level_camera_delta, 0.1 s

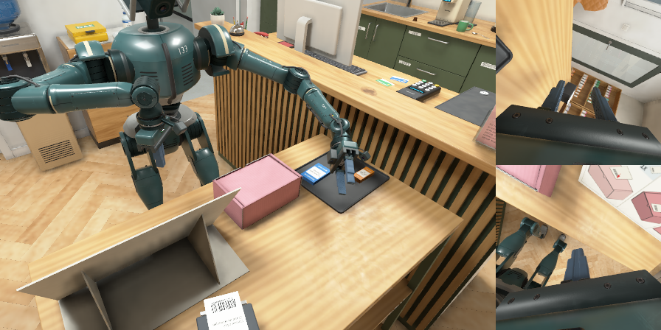R -231 542 686, 1 100 0, -19 0 -98, 0. L 290 596 660, -8 28 -96, 12 -95 -29, 50. Base. Camera 728, 1 62 78, 100 -2 0

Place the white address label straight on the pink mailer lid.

R499501499500500500500 L499500499500500500500 B501498495
